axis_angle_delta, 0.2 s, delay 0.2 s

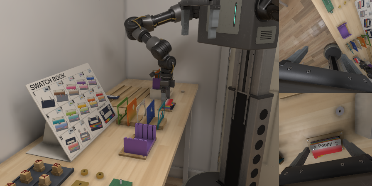R 322 -171 41, 0 0 -100, -69 -73 0, 110. L 551 350 440, 0 0 -100, 0 -100 0, 110. Base. Camera 1027 947 494, -42 -86 -30, -90 44 0

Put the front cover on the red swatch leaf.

right position: 0.9 -0.9 1.9; rotation: 0.01 0.01 1.00 1.5
left position: 0.0 0.0 0.0
base: 0.0 0.0 0.0
